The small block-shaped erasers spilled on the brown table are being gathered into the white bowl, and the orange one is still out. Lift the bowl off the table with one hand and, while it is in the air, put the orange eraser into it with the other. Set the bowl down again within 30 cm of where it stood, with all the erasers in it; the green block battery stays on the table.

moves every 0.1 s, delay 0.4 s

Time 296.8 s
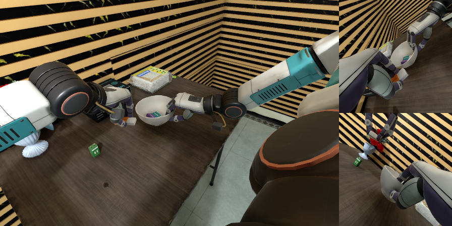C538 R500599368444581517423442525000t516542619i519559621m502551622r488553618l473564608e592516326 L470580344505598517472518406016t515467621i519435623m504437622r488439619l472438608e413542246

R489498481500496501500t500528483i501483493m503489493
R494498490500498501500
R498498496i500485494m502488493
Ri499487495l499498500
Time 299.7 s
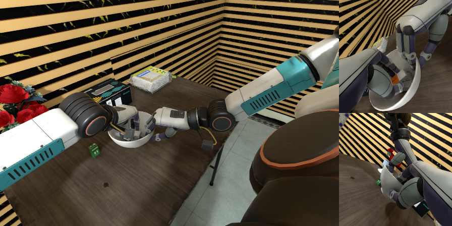C538 R486598345442581507420441510000t516541619i520558621m506551621r488553618l472563608e591519328 L472598350505599516471517406022t514470621i521433623m504433623r487435620l472435608e419552249

L500468498i500502500
L499462495t500502500i500499500m500498500r500498500l500497500
Rl501495499 L495464484t500506500i500495500m500494500r500494500l500494499
L493471472t500509500i500491500m500491500r500491500l500491499
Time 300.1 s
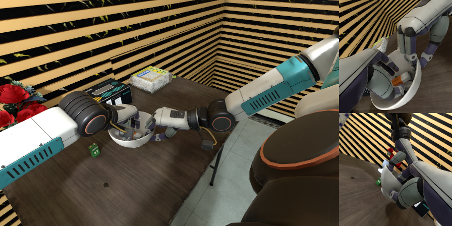C538 R486598345442581507420441510000t517541619i520558621m508551621r488552618l472560608e591519328 L472596350505599516471517406033t514476622i521428623m504429623r487429620l473428608e419550249

L490481465e476489476
Rl501499500e502502498 L489488464e477492474
L491493470i500499500
L494496479
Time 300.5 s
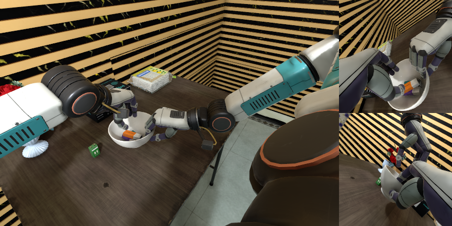C538 R486598345442581507420441510000t517541619i520558621m508551621r488552618l473561608e591519328 L471581347505599516471517406036t515478622i521427623m504427623r487426620l473424608e415543248

Rl502495499 L497498490
hold
Rm497488493
Rl501498500 L501500499
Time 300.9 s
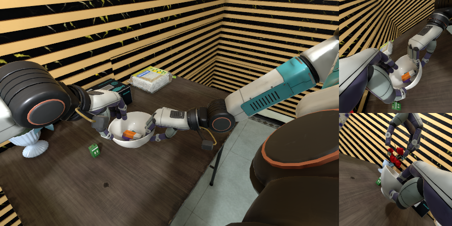C538 R486598345442581507420441510000t517541619i520558621m508551621r488552618l473561608e591520328 L466575332505598517472518406050t515485622i521420623m504420623r487420620l472418606e405540237

R501498501
R506500508
R512502517l502495499
R518504527
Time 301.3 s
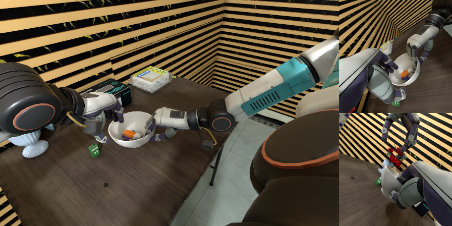C538 R486598345442581507420441510000t517541619i520558621m507551621r488551618l474560608e591520328 L466575330505599516471517406050t515485622i521420623m504420623r487419620l472418606e404540235

R522504534
R525505538l502498500
R526506539
R526506539
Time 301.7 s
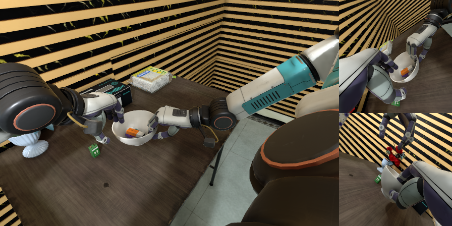C538 R489599349442581507420441510000t517541619i520558621m507551621r488551618l473560608e591519328 L466575330505599516471517406050t515485622i521420623m504420623r487419620l472418606e404540235

R526506539
R526505540l501496500
R526506540501500500500
R525506540
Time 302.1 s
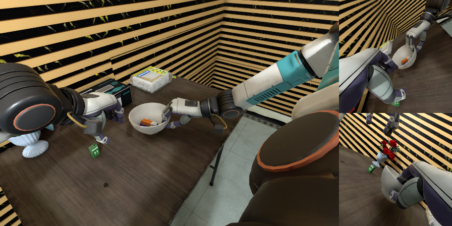C538 R499602366442581507420441510000t517541619i520558621m507551621r488551618l474560608e589519330 L466575330505599516471517406050t515485622i521420623m504420623r487419620l472418606e404540235

R524506537
R519510529
R513515520500500500500t498521490i500489496m498491495l501498500
R506516510t499507497i500496499m499497499l500499500
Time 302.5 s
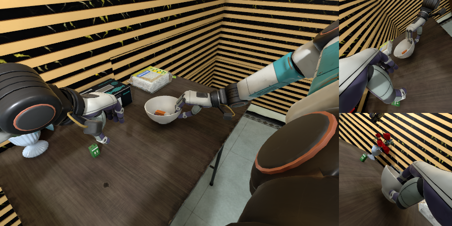C538 R511606384442581507420441510000t517541619i520558621m507551621r489551618l474559608e586524333 L466575330505599516471517406050t515485622i521420623m504420623r487419620l472418606e404540235

R502511502t500499500i501500500m501500500r500501500l500501500
R500505499i501500500m503501500
Ri500501500m501501500r500502500l500502500
Rt499501499m501501499r500502500l500502500
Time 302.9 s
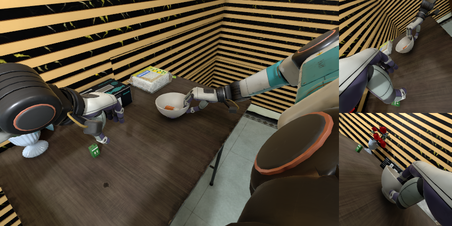C538 R520611397442581506419442510000t517541619i519559621m505551621r489551618l474559608e581535337 L466575330505599516471517406050t515485622i521420623m504420623r487419620l472418606e404540235

Rt499498499i499503500m501503499r500504500l500503500
Rt499491500i500509501m500509500r500509501l499510500
Rt498485502i501515502m500515502r500511501l500511500
Ri501514501m500512501r499515501l499510500
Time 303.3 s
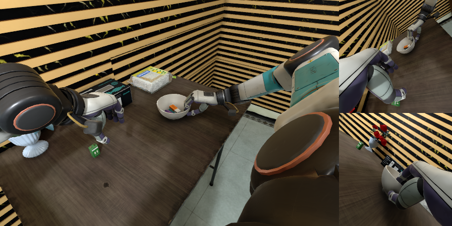C538 R520614398442581506419442510003t517538620i520560621m506552622r489552618l474561608e580538337 L466575330505599516471517406050t515485622i521420623m504420623r487419620l472418606e404540236

Rt499493502m498510501r499511501
Ri500503500m498506500
Ri500500501l499500500
R503493499t500499500i500500501m499503500r500502500l500501500
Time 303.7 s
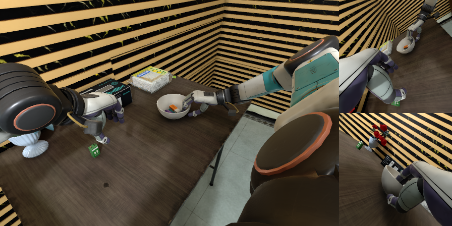C538 R520614398442581506419442510026t516527621i520572623m507564622r488563619l474571608e580538337 L466575330505599516471517406050t515485622i521420623m504420623r487419620l472418606e404540236

R508483499i500499500
R514471498501501500500t500496500i500503500m499505501r500505500l500504499
R518461497t500493500i500507499m500507500r500508500l500507499
R524459496t500491500i500509500m500509500r500509500l500508498
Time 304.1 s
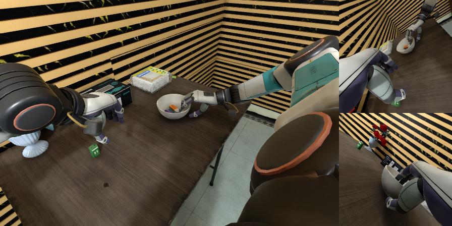C538 R520614398442581506419442510036t515523622i521577623m505572622r488572619l472574608e580538337 L466575330505599516471517406050t515485622i521420623m504420623r487419620l472418606e404540235

R529463496i500505500m500506500
R527471497i500501500
R520479497i500498500
R512488498i500498500e504493495
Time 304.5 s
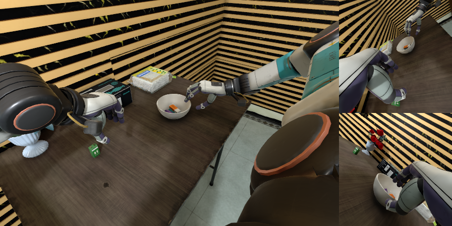C538 R527600397442581508419442510047t515518622i521582623m504578623r488579619l473580607e585527335 L466575330505599516471517406050t515485622i521420623m504420623r487419620l472418606e404540236

R505495499e503499497
Re502502499
hold
hold
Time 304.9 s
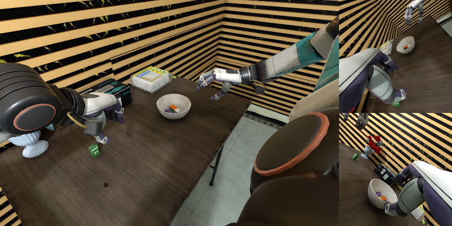C538 R537589396442581508419442510055t515513622i521584623m504582623r488583619l473584606e588516330 L466575330505599516471517406050t515485622i521420623m504420623r487419620l472418606e404540236

hold
hold
hold
hold
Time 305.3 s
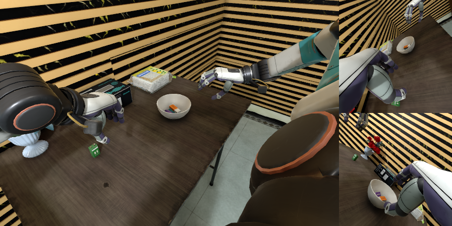C538 R538588396442581508420441510055t515513622i521583623m504582623r488583619l473584606e589516330 L466575330505599516471517406050t515485622i521420623m504420623r487419620l472418606e404540236

hold
hold
hold
hold
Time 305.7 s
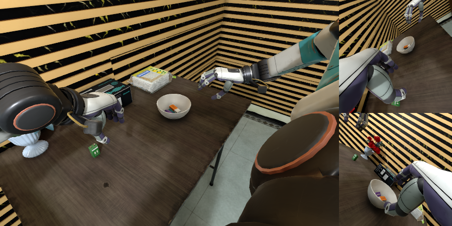C538 R538588396442581508420441510055t515513622i521583623m504582623r488583619l473584606e589516330 L466575330505599516471517406050t515485622i521420623m504420623r487419620l472418606e404540236

hold
hold
hold
hold
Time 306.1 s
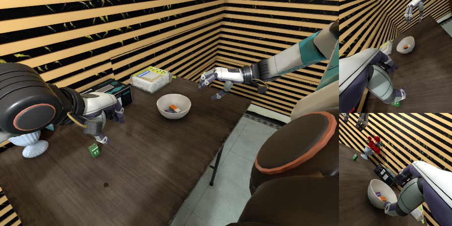C538 R538588396442581508420441510055t515513622i521583623m504582623r488583619l473584606e589516330 L466575330505599516471517406050t515485622i521420623m504420623r487419620l472418606e404540236

done
